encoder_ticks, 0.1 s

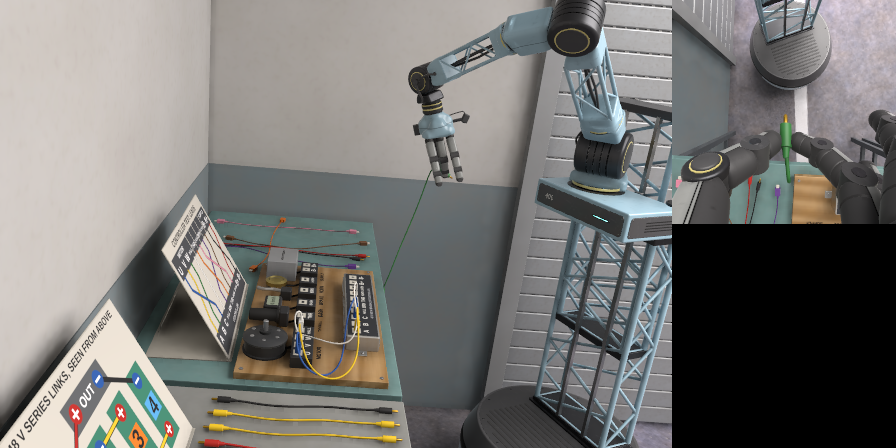R joints -31 45 -81 120 -143 -74 42, 449 -226 1164, -28 11 -95, 38 92 -1, 6, tips 0 -14 175, 30 94 176, 0 15 178, -30 94 176. Torso joints 624. Base. Camera 1528 1372 1612, -40 -86 -32, -92 39 8
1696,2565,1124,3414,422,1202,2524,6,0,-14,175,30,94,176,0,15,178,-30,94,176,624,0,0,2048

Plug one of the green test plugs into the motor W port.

1708,2585,1156,3417,453,1221,2523,0,0,8,164,30,95,176,0,-22,157,-30,94,176,624,0,0,2048
